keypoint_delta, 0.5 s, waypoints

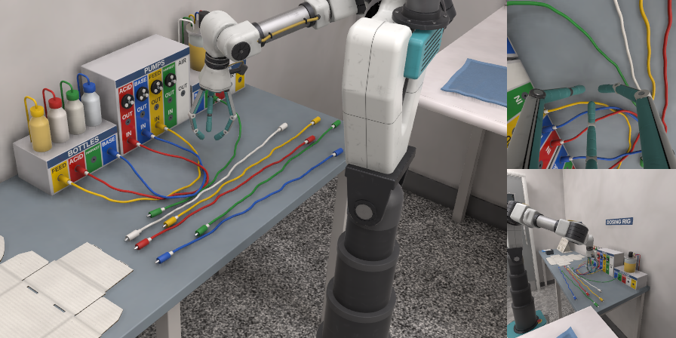R -83 953 1599, -9 99 7, 11 8 -99, 29, tips 0 -20 200, 18 11 200, -18 11 200. Base. Camera 1795, 2 55 83, 100 -3 0

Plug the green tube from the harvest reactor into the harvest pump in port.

R463509304497506466548498499t500499500i500500500m500500500 B500500500
